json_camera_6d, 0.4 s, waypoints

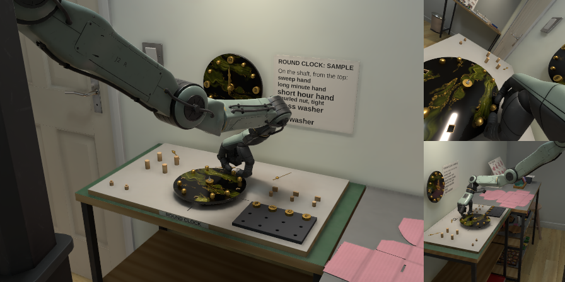R 72 102 1397, 0 92 39, -69 -29 66, 13, tips 22 34 129, 23 79 130, 8 52 90, -13 48 79. Base. Camera 1517, -2 -93 -38
{"arm": {"position": [0.072, 0.102, 1.397], "rotation": [-0.723, 0.268, -0.637, -0.691, -0.285, 0.664], "gripper": 0.013, "thumb": [0.022, 0.034, 0.129], "index": [0.023, 0.079, 0.130], "middle": [0.008, 0.052, 0.090], "ring": [-0.013, 0.048, 0.079]}, "base": [0.000, 0.000, 0.000]}

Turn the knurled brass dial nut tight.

{"arm": {"position": [0.077, 0.106, 1.392], "rotation": [-0.723, 0.273, -0.634, -0.691, -0.284, 0.665], "gripper": 0.013, "thumb": [0.023, 0.034, 0.129], "index": [0.023, 0.079, 0.130], "middle": [0.008, 0.052, 0.089], "ring": [-0.013, 0.048, 0.079]}, "base": [0.000, 0.000, 0.000]}
